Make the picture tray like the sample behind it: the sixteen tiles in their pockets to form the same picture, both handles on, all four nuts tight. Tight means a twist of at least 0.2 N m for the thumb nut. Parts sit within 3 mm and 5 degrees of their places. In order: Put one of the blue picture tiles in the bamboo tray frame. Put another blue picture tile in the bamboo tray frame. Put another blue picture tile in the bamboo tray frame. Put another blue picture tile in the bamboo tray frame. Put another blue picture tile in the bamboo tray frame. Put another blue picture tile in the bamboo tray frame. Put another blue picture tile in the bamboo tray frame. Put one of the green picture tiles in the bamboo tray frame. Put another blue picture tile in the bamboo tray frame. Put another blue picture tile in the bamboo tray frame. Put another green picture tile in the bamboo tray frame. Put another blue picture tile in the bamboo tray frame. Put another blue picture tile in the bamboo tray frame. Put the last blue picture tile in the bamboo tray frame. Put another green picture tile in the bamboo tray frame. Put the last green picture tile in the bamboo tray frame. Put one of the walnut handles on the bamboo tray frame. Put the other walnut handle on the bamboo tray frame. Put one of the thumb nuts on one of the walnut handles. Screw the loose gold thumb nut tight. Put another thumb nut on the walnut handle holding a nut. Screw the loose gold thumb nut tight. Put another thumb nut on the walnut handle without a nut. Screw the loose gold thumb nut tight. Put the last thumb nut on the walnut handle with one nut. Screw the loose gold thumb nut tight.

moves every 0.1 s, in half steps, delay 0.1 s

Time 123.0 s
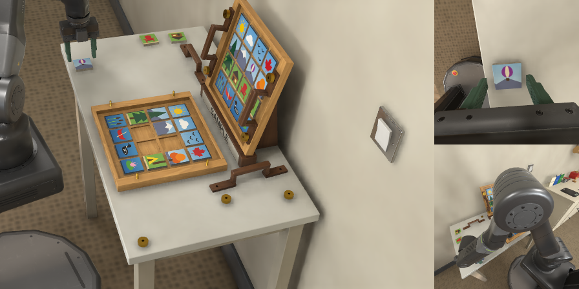C543 R415796658501600500593499537066e393663610

R504530497499502502500
R501518498
R500508500
hold
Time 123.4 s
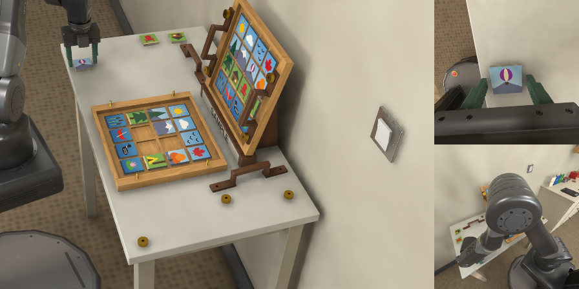C543 R416801658500600499593500536066e394665613

R500504500500500500477
hold
R499504497
hold
hold
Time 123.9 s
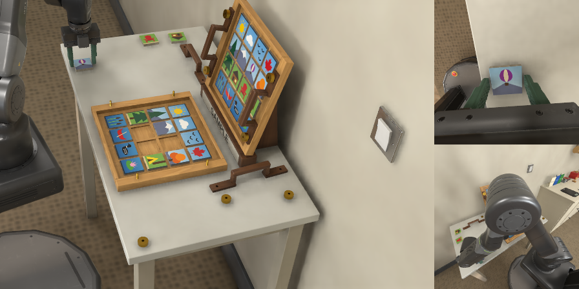C543 R416801658500600499593500536054e394666613

hold
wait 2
R501486498
R506468492
R525456470500506500500
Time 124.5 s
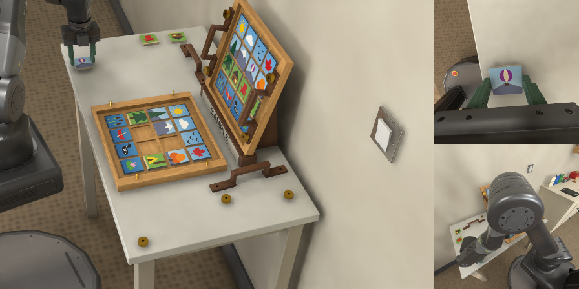C543 R416799658500600499593500537053e393665612

R545456446500516500500
R560470429501528498500
R566486421499538497500
R570496418499542497500
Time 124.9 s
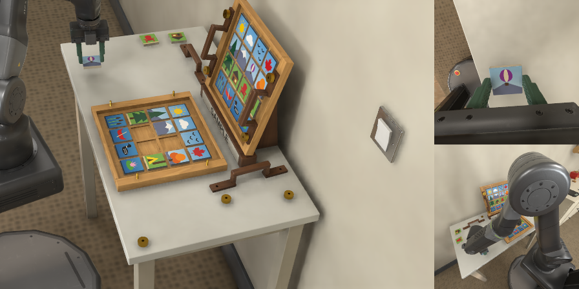C543 R427790645500600500598500521053e397658601

R571500416499542497500
R571504416499544497500
R572504419499544497500
R572504417499542497500
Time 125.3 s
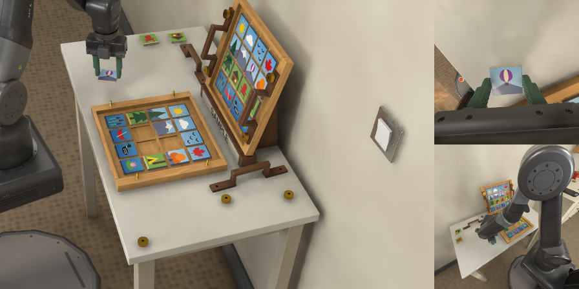C543 R443790627501600500599499488053e405654592

R571504416499542497500
R570504418499544497500
R570504418499544497500
R571504416500544496500
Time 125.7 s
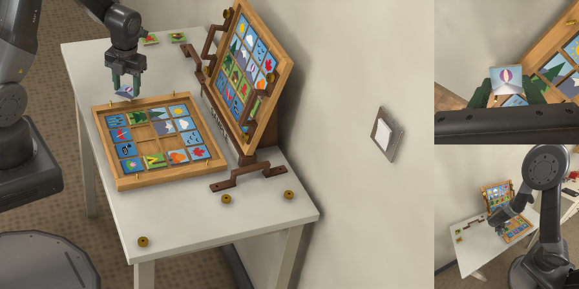C543 R458790609502600499590498456053e414653585

R571504416500544496500
R571504416499544497500
R572504417499542497500
R572504419499542497500
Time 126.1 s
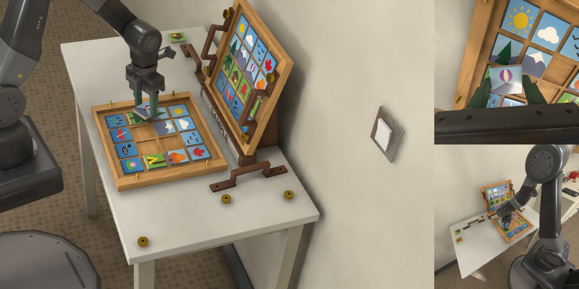C543 R474790590503600499570497429053e423654577

R571506421500544496500
R566514427500542496500
R554520437501536498500
R534526461501526498500
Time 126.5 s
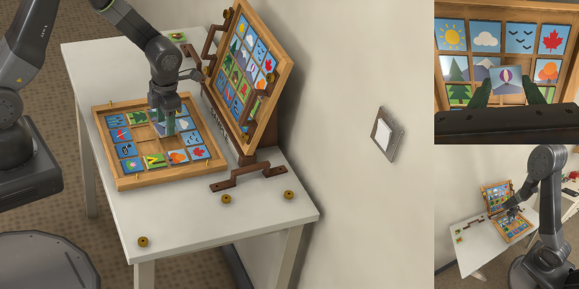C543 R489791574505600498544496410053e433656570

R514528484499514497500
R504520497
R500510500500502500500
hold
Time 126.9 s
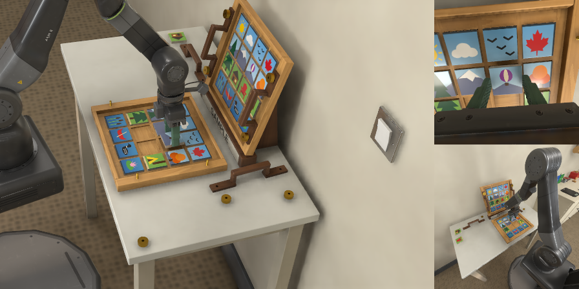C543 R492795570505600497535496406053e439659569

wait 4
R497502501
hold
hold
R500504500
hold
R498510499501500498500
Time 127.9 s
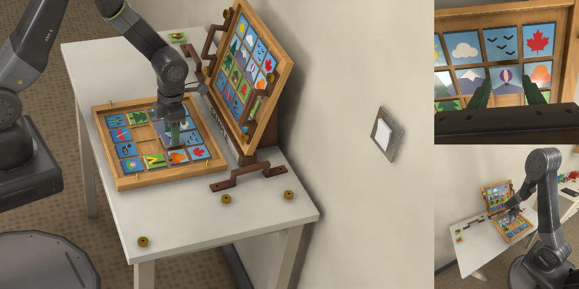C543 R492795570505600498535496406053e439659569

R498518499
R497520501
R497514501
R495506502
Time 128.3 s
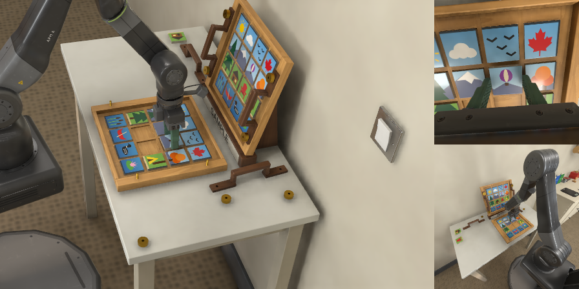C543 R492798570505600498535496406053e441660569

R492504503
R493504501
R496506500503500504500
R497506501504500506500
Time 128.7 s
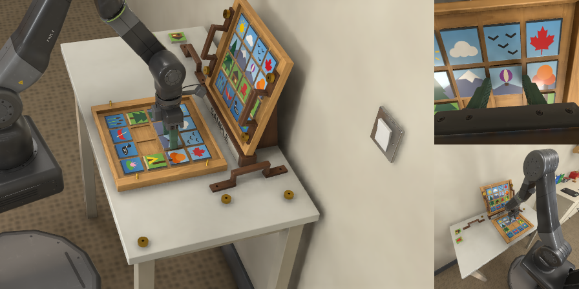C543 R491798571506600498535496406053e441660570

R500506500504500506500
R500506500502500505514
R500506500501500503508
R498504499
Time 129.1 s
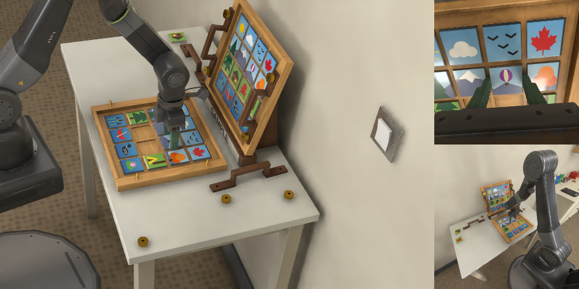C543 R491799571501600500535499406053e442661569

hold
hold
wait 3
R497488505
R497474516500500500505
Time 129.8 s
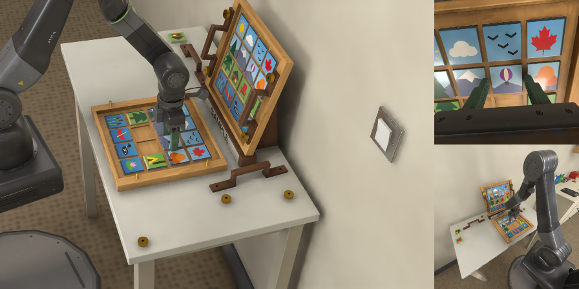C543 R491799571501600500535500406061e443661569

R490474549
R482482580
R480490599
R479496605
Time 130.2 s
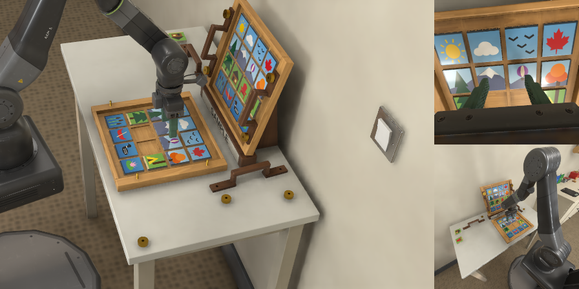C543 R489793581501600500535499406061e436659573

R476502606
R476504606
R478504607502498501500
R478504607
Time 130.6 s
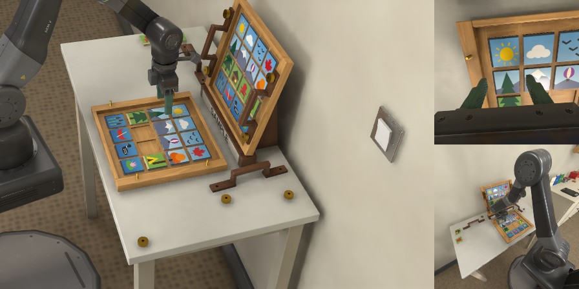C543 R484792605502600500535499406066e431660584

R478504607
R477504604
R479504605
R478504607
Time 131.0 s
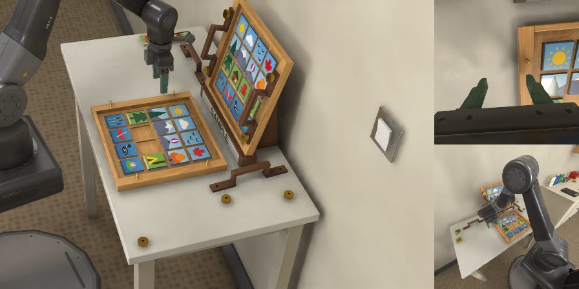C543 R479792629501600500536499407066e428664595

R476504606500498500500
R477504604
R479502605
R479502605502500501500
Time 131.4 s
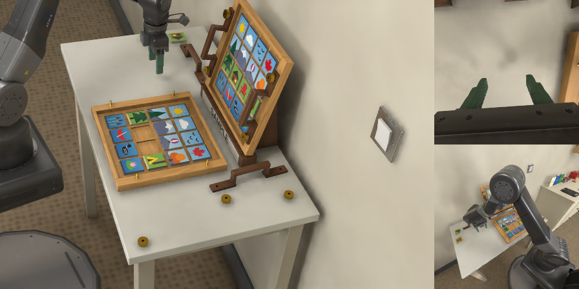C543 R474792652501600499536499407066e424670607

R477504604
R477504604502498501500
R479504605
R479504605
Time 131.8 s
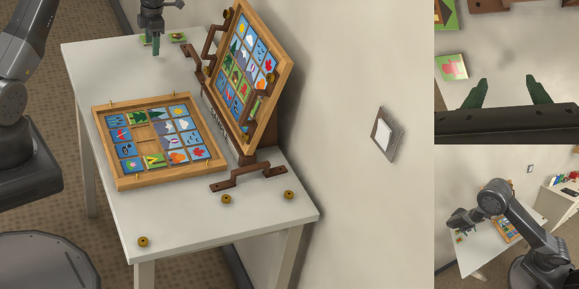C543 R469792676501600500537499407066e421679619

R479508596
R482512580
R489518550502500501500
R494524522
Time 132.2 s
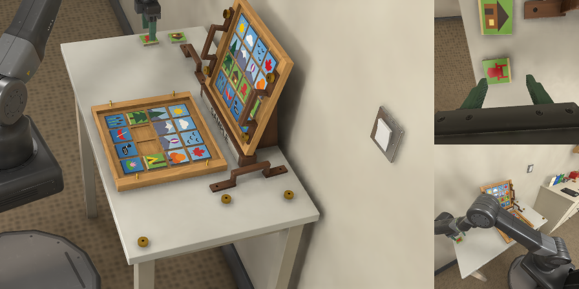C543 R465793698501600499537499407066e419691630

R498518504
hold
hold
hold
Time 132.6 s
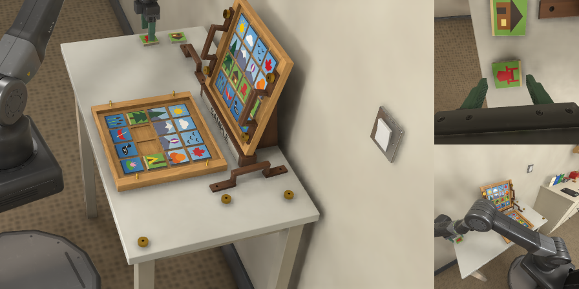C543 R464796701500600500537500407066e419695632

hold
hold
R502500496
hold
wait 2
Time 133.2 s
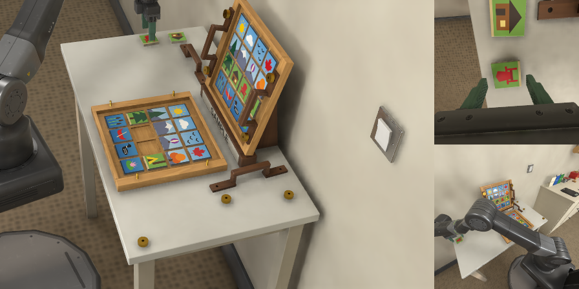C543 R464796700500600500537500407066e419694632

R501520498500498500500
R505534498500496500500
R505528498
R501514498500498500500
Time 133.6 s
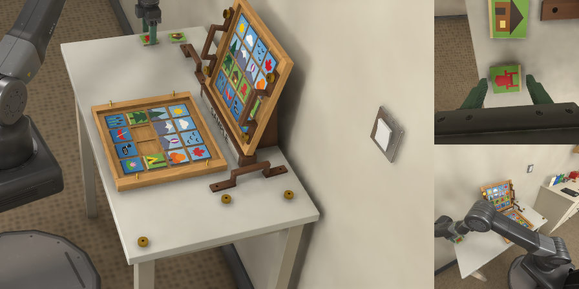C543 R465800700500600500539500408066e420696633

R499508497
hold
R499502497500500500477
hold
hold
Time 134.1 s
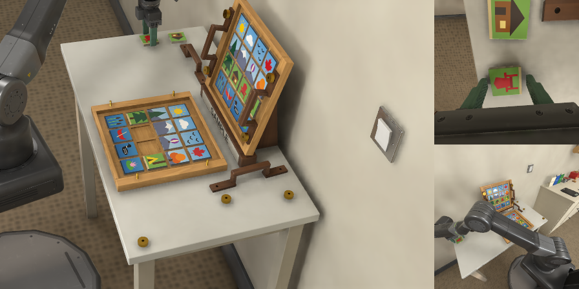C543 R465801700500600500539500408066e420697633

hold
hold
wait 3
R499486497
R501468489
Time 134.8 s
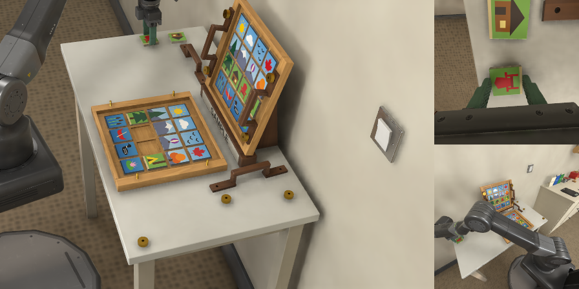C543 R465801700500600500539500408053e420697633

R503456461500506500500
R506454432500514500500
R507464410500524500500
R509480398498532499500
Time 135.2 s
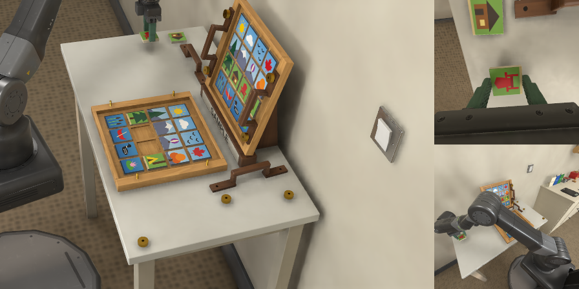C543 R466792690500600500532500405053e420688627

R508492393499534497500
R508500393499536497500
R508502393498536499500
R508502393498536499500
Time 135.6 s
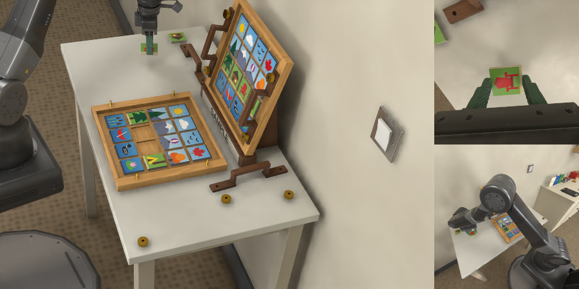C543 R468790667501600499506499400053e420674615

R508502393501536498500
R508502395501536498500
R508502395498536499500
R508504393498536499500
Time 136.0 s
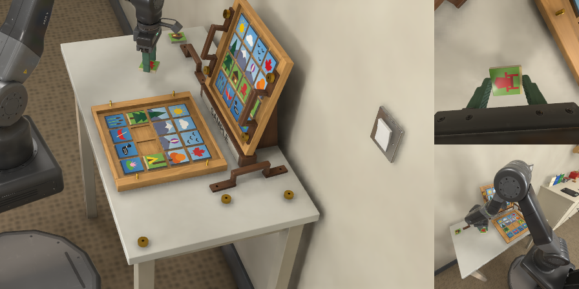C543 R470790643502600500478500403053e421665603

R510504394501536498500
R508502395501536498500
R508502395499536497500
R508504393499536497500
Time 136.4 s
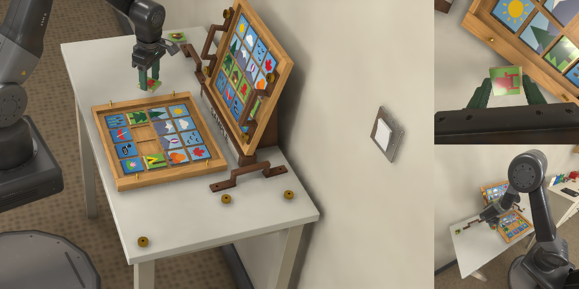C543 R472790620503600499451501413053e423659591

R508504393499536497500
R508502395499536497500
R509502396501536498500
R509502396501536498500
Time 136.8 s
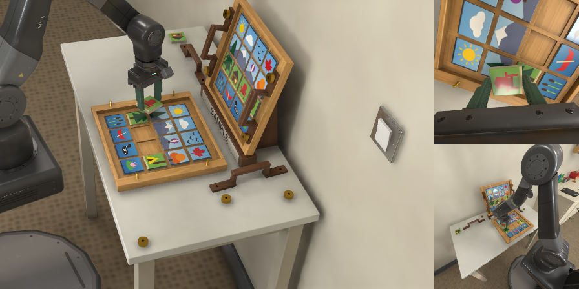C543 R474790596504600499429502430053e424655580

R508504395498536499500
R509506398499536497500
R509514407501534498500
R506520421501530498500
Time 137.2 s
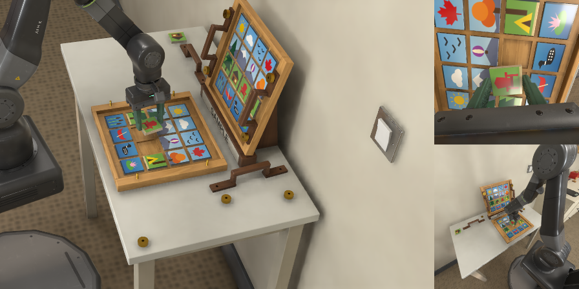C543 R476790573505600499412503452053e426653569

R505526452498522499500
R500528480498512499500
R499520497
hold
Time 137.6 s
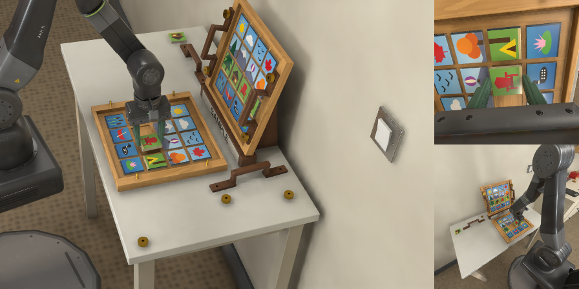C543 R477795564505600498406504465053e432654566

R499504502500500500500
R500504500
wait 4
R499504502
hold
